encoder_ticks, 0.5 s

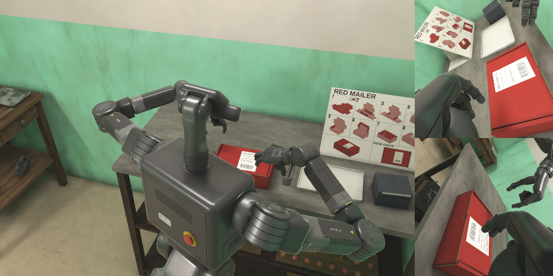R joints 58 33 -58 117 76 -61 -40, 402 22 993, 38 25 -89, -25 95 16, 88, tips 15 -5 124, 24 98 125, 7 99 125, -10 40 66, -21 40 59. L joints 47 80 -39 114 102 -60 -23, 412 312 1020, 5 -7 -100, -64 76 -9, 40, tips 15 -9 124, 15 -84 125, 7 -44 74, -10 -40 66, -22 -39 59. Torso joints 316. Base. Camera -533 -558 1944, 58 56 -60, 68 -73 -3
2706,2422,1393,3377,2907,1356,1589,88,15,-5,124,24,98,125,7,99,125,-10,40,66,-21,40,59,2578,2962,1608,3342,3206,1368,1788,40,15,-9,124,15,-84,125,7,-44,74,-10,-40,66,-22,-39,59,316,0,0,2048

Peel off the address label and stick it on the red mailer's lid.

done
